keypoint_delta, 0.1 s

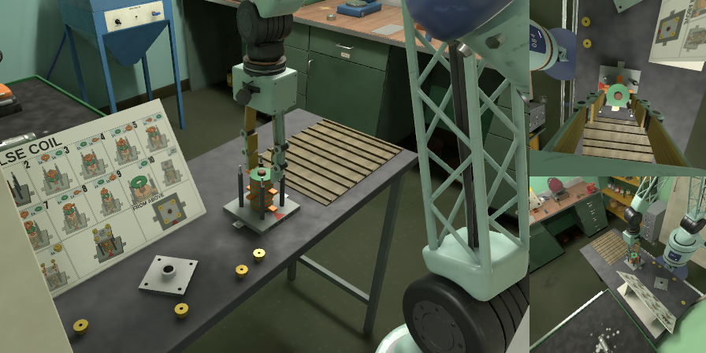R -1 566 897, 0 100 0, -73 0 69, 68. Base. Camera 693, 0 55 83, 100 0 0

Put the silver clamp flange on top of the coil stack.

R499496499530499473470499527 B500500500
